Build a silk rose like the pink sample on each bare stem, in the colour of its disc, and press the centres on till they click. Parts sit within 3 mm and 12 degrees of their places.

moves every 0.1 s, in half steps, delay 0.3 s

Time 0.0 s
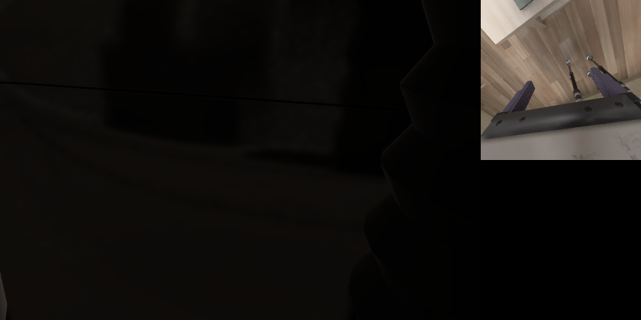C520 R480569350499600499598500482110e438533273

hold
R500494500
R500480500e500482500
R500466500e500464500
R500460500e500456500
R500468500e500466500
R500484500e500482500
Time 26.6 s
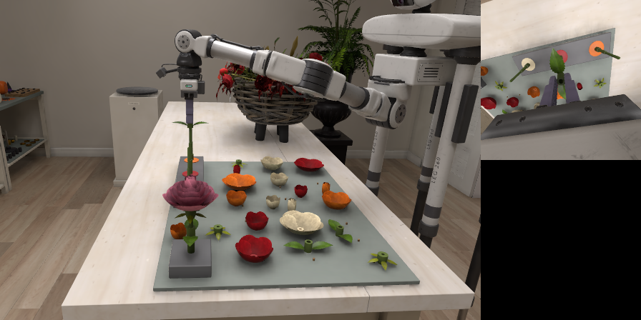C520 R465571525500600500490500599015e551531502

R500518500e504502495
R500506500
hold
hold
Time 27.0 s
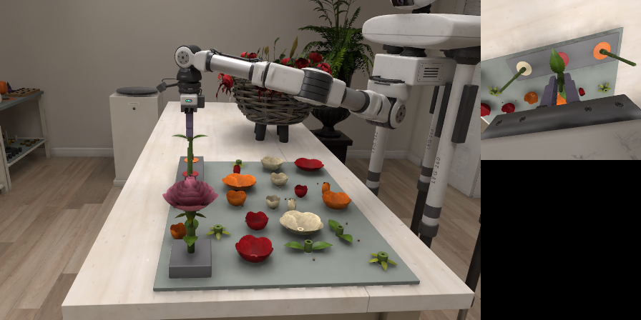C520 R465579525500600500490500599015e551535499

R501504498
R501506498
R500506500
R499506502
R497506500
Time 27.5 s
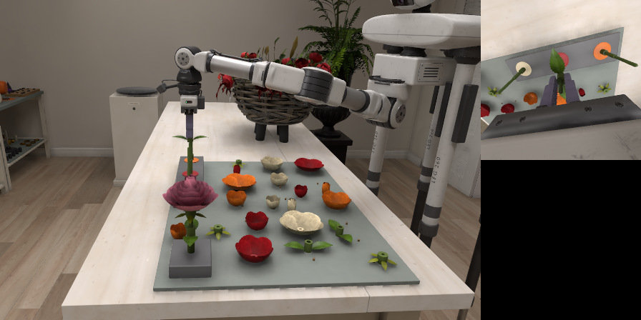C520 R465580524500600500490500599015e551535499

R497508500
R498514499
R500516500
R503520500
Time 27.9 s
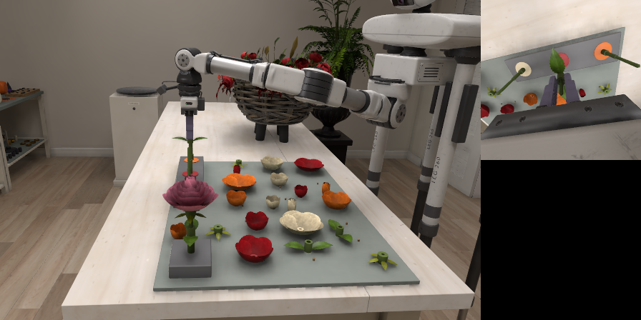C520 R465581525500600500490500599015e551535499

R500528500
R500532500
R500530500
R500520500
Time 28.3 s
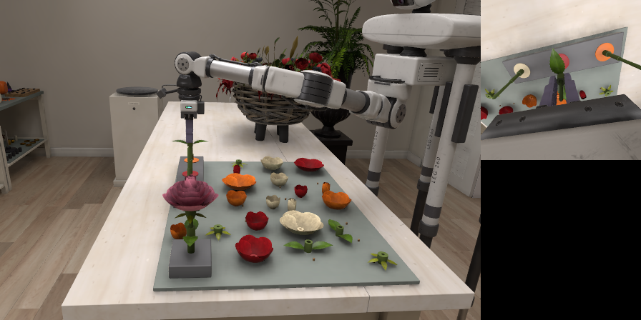C520 R465585525500600500490500599015e551538498

R500510500
R500504500
hold
hold
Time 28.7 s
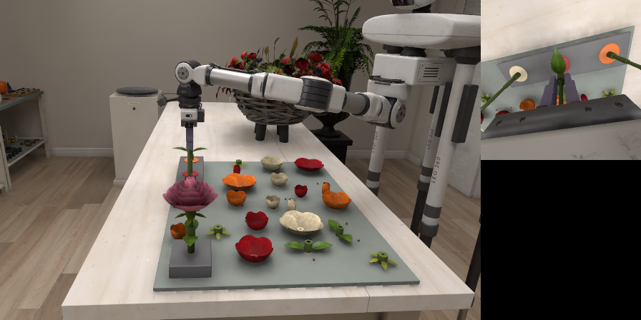C520 R465590525500600500490500599015e551540497

R500500500500500500509
hold
hold
hold
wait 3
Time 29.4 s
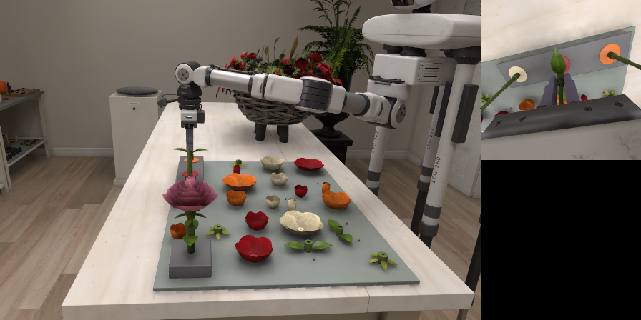C520 R465590525500600500490500599024e551540497

hold
hold
R500482500
R500458500e501476508
R500432500e501462516
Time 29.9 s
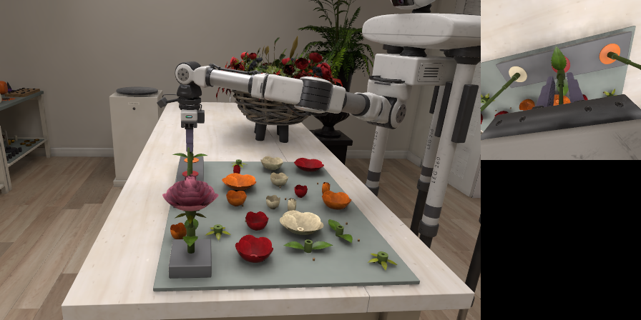C520 R465590525500600500490500599024e551540497

R501414498e500458520
R505402496500508500500e502456521
R513402489500516500504e507456515
R536418474500522500500e526462484
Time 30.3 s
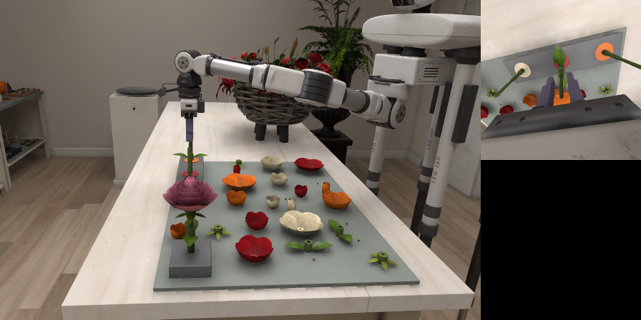C520 R465577524500600500490500600024e551533500

R558438458500526500500e549468454
R574466443500530500500e568480431
R583488437500530500500e577490422
R587504435500530500500e582502421
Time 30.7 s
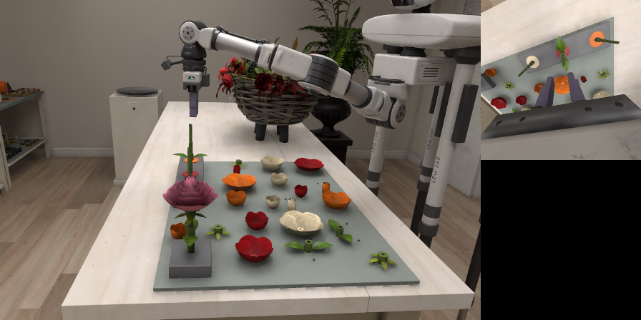C520 R475558518500600500508500600028e557525497

R587514435501530498500e583508427
R587524435500530497500
R586530436500530497500
R585534438500530500500
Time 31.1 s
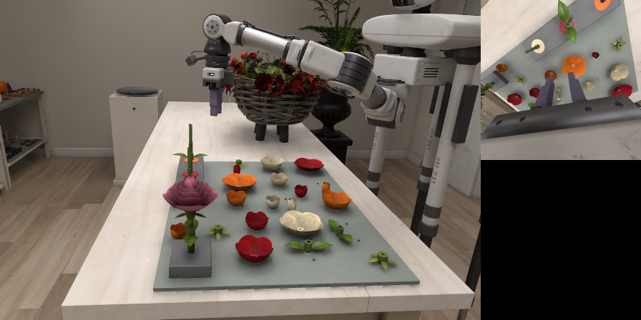C520 R491559506500600500528500596028e575524480

R582536438500530500500e588530450
R582538438501530498500e589528459
R582540438501530498500e589534463
R581544440500530500500e591532470
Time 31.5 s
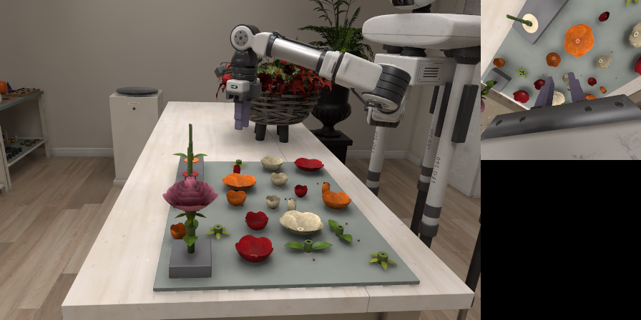C520 R511567491500600500551500586028e593530468

R581546440498530499500e597508482
R581546440498530499500e595508488
R580546442500530500500e590528489
R577552442501530498500e586542491
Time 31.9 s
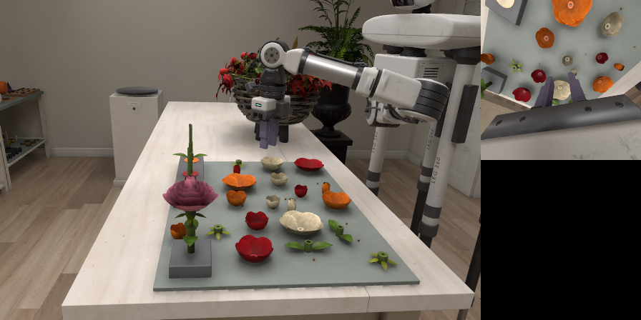C520 R529576478500600499569500572028e614536462

R577554442501530498500e584542497
R577554442498530499500
R576554444498530499500
R574558445500530500500
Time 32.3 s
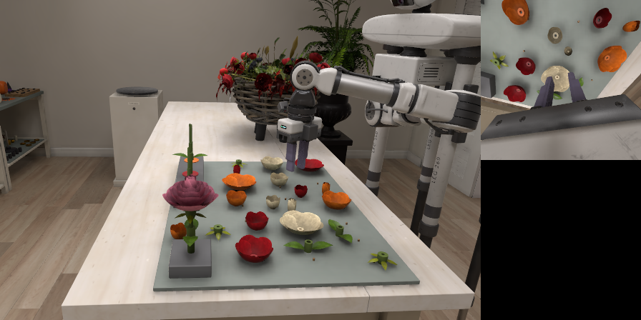C520 R546588465500600500584500555028e633543460

R570562447500530500500e571538515
R560560455498526499500
R548554465498522499500
R527546480500514500500
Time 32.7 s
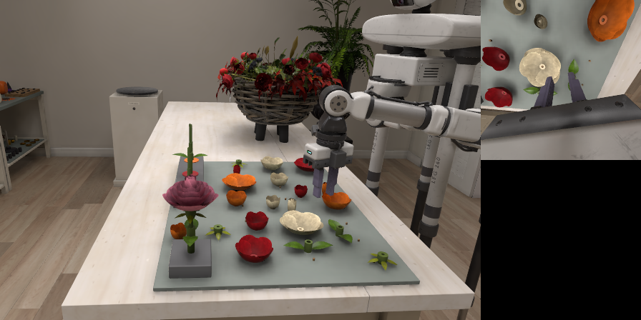C520 R560599455500600500593500537028e649553463

R510536493500506500500
R501520498
hold
hold
